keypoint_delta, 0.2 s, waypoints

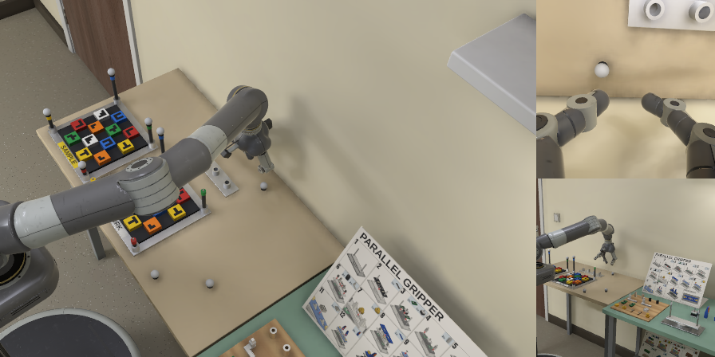R 34 1368 1112, 11 98 14, -60 -5 80, 34, tips 0 -30 175, 30 125 157, 0 27 178, -30 125 157. Base. Camera 1476, 4 79 61, 100 -5 0

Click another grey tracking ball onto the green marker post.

R523534482503500496498500503t500500500i500500500m500500500r500500500 B500500500
